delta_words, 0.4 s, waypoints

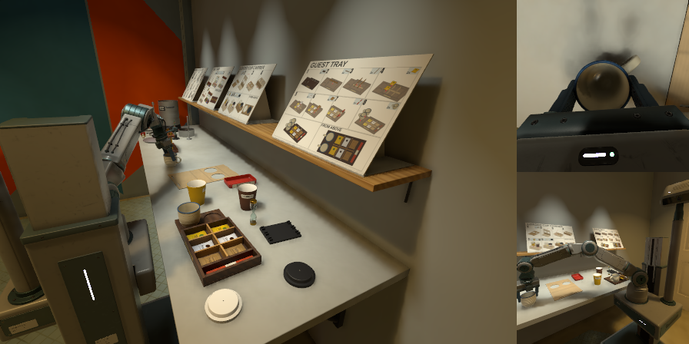R -509 457 1362, 21 96 19, 67 0 -74, 76. Base. Camera 1264, 1 37 93, 100 -2 0

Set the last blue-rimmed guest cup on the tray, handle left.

R right 26 up 56 near 42 cw 17 close 10 B500500500
